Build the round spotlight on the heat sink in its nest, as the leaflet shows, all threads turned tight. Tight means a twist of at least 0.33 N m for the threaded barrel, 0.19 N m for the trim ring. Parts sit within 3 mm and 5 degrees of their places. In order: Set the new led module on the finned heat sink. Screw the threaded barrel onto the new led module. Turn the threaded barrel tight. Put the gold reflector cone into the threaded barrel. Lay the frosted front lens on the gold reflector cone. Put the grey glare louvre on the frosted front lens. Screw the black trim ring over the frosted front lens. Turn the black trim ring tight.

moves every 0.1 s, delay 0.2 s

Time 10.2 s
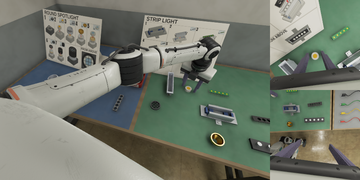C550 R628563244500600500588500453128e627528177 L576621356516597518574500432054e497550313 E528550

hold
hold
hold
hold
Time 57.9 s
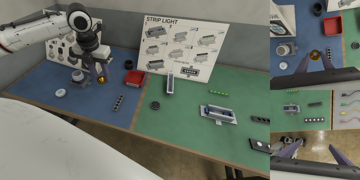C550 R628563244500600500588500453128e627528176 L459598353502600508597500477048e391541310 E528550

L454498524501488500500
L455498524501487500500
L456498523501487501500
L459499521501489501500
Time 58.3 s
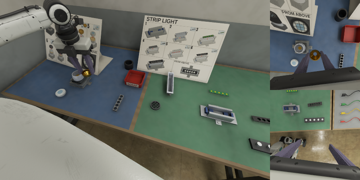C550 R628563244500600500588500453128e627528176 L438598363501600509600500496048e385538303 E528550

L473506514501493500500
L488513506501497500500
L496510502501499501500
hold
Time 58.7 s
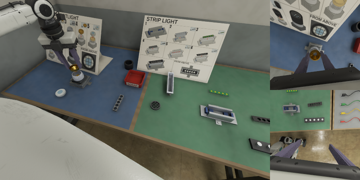C550 R628563244500600500588500453128e627528176 L424599371500600510599499510048e384537301 E528550

hold
hold
hold
L501505500
L501510500
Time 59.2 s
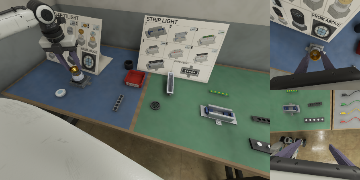C550 R628563244500600500588500453128e627528176 L423601371499599511599500510048e383537301 E528550

L500511500
L500509500
L500508500
L500507499
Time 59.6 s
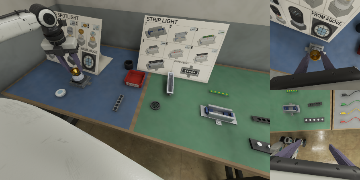C550 R628563244500600500588500453128e627528177 L423605371499599511599500510048e383538301 E528550

hold
hold
L500500500500500500517
hold
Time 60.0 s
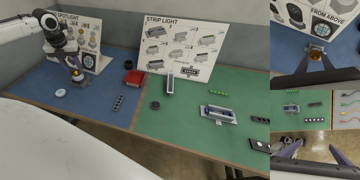C550 R628563244500600500588500453128e627528177 L423607371499599511599500510048e383538301 E528550

hold
hold
hold
hold
hold
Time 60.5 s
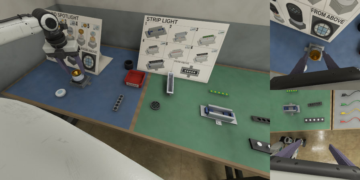C550 R628563244500600500588500453128e627528177 L423607371499599511599500510065e383538301 E528550

hold
L500490498
L500482493499499500505
L498489476498498500500
L494501460497497499510
L479509459495495499500
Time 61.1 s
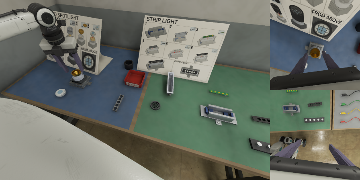C550 R628563244500600500588500453128e627528176 L423602366499600509599500512065e381536298 E528550

L465513466494495499504
L460516474495496499500
L464517481496496499500e492490478
L478518490
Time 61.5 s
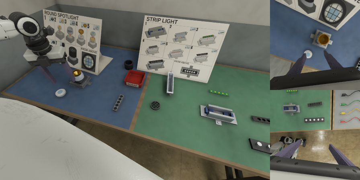C550 R628563244500600500588500453128e627528177 L410607351500600503598500519079e375527284 E528550

L492516497
L498510499
hold
hold
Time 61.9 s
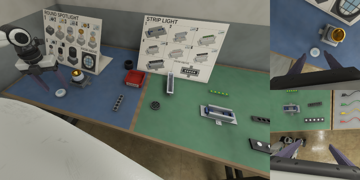C550 R628563244500600500588500453128e627528176 L404614348500600501598500521079e374527282 E528550

hold
L500508500499500500496
L500516500499500500490
L501518500
L500516500
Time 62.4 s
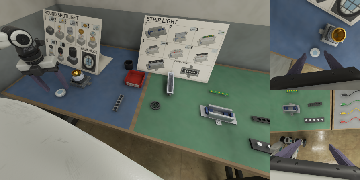C550 R628563244500600500588500453128e627528177 L404616348500600500598500521079e374527283 E528550

L499509500
L500503500
hold
L500500500500500500469
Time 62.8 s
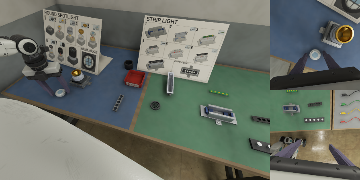C550 R628563244500600500588500453128e627528177 L404622348500600500598500521069e375528284 E528550

hold
hold
hold
hold
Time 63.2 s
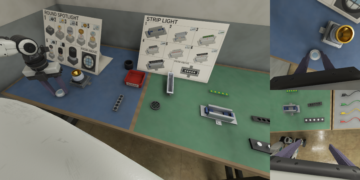C550 R628563244500600500588500453128e627528177 L404622348500600500598500521048e375528284 E528550

hold
L500491500
L501482500
L503471503500499500500
L506464507500497500500
L513464515500495500500
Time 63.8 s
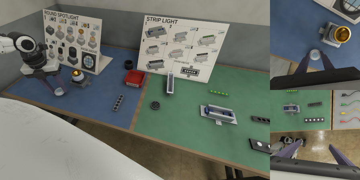C550 R628563244500600500588500453128e627528177 L404616348500600500598500521048e374527283 E528550

L520469523500493500500
L524478529500491500500
L528486533500490500500
L528491533500489500500
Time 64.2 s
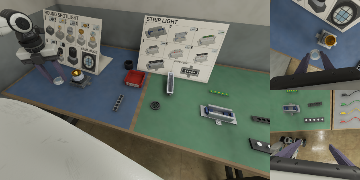C550 R628563244500600500588500453128e627528177 L411601356500600500595500530048e378532291 E528550

L525495529500490501500
L515503519501494501500
L506511508501498500500
L501509502
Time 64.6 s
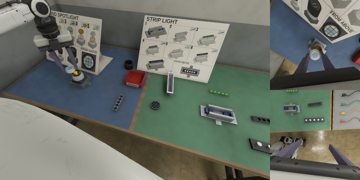C550 R628563244500600500588500453128e627528176 L423598369500600499590501544048e387540305 E528550

hold
hold
hold
L500505500
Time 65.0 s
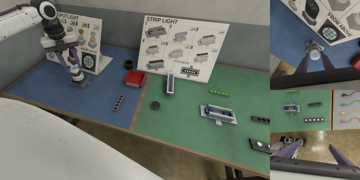C550 R628563244500600500588500453128e627528177 L423601370500600500589500545048e387540305 E528550

L500509500
L500510500
L500508500
L500504500
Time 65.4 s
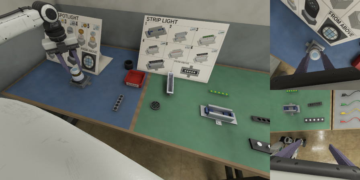C550 R628563244500600500588500453128e627528177 L423604370500600500590500545048e387540305 E528550

L500501500
hold
hold
L500501500500500500518
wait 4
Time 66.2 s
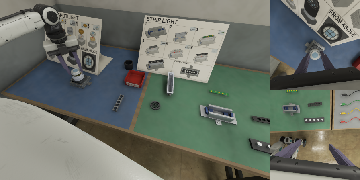C550 R628563244500600500588500453128e627528177 L423605370500600500589500545053e387540305 E528550

hold
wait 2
L501489500
L504480499
L519483492500498500500
